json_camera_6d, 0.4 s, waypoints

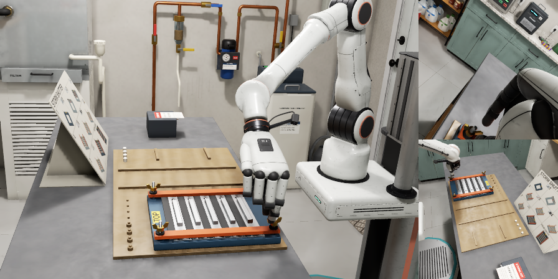R 146 176 1174, -4 96 27, 18 27 -94, 5, tips 22 47 177, 22 86 178, 9 61 104, -14 57 94, -31 56 84. Base. Camera 645, 5 -94 -34
{"arm": {"position": [0.146, 0.176, 1.174], "rotation": [0.982, -0.010, 0.188, 0.183, 0.273, -0.944], "gripper": 0.005, "thumb": [0.022, 0.047, 0.177], "index": [0.022, 0.086, 0.178], "middle": [0.009, 0.061, 0.104], "ring": [-0.014, 0.057, 0.094], "little": [-0.031, 0.056, 0.084]}, "base": [0.000, 0.000, 0.000]}

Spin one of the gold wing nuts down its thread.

{"arm": {"position": [0.147, 0.163, 1.169], "rotation": [0.982, -0.011, 0.187, 0.183, 0.274, -0.944], "gripper": 0.006, "thumb": [0.022, 0.046, 0.177], "index": [0.023, 0.086, 0.178], "middle": [0.008, 0.061, 0.106], "ring": [-0.014, 0.057, 0.093], "little": [-0.030, 0.056, 0.084]}, "base": [0.000, 0.000, 0.000]}
